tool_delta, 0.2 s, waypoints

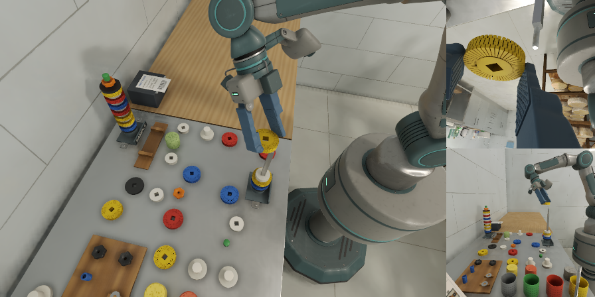R 132 408 318, 43 80 -41, 73 -4 68, 56. Camera 714, 3 83 55, 100 -4 0

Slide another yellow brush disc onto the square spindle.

R487530494499501506486
